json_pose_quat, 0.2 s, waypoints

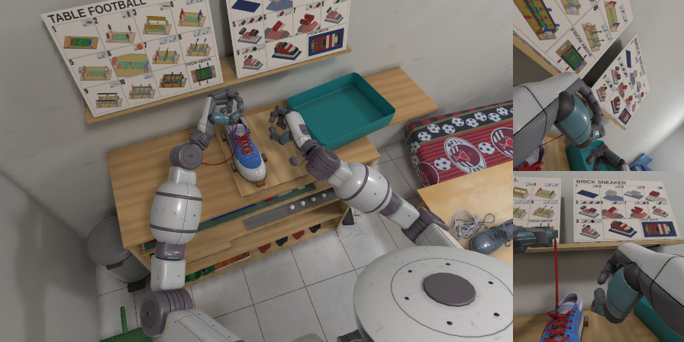R 861 -54 960, 71 45 -54, 70 -36 61, 1, tips 24 42 133, 27 74 135, 9 54 93. L 884 38 1082, -1 -100 0, -98 1 -22, 0, tips 25 -49 134, 29 -65 136, 9 -56 78. Base. Camera 176 271 1826, 51 -20 -84, -37 -93 0
{"right": {"position": [0.861, -0.054, 0.960], "rotation": [0.058, 0.676, 0.560, 0.475], "gripper": 0.001, "thumb": [0.024, 0.042, 0.133], "index": [0.027, 0.074, 0.135], "middle": [0.009, 0.054, 0.093]}, "left": {"position": [0.884, 0.038, 1.082], "rotation": [0.444, 0.441, -0.554, 0.549], "gripper": 0.000, "thumb": [0.025, -0.049, 0.134], "index": [0.029, -0.065, 0.136], "middle": [0.009, -0.056, 0.078]}, "base": [0.000, 0.000, 0.000]}

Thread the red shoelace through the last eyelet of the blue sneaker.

{"right": {"gripper": 0.002, "thumb": [0.024, 0.043, 0.133]}, "left": {"position": [0.881, 0.037, 1.088], "rotation": [0.450, 0.435, -0.552, 0.551], "thumb": [0.025, -0.059, 0.129], "index": [0.030, -0.056, 0.130]}}
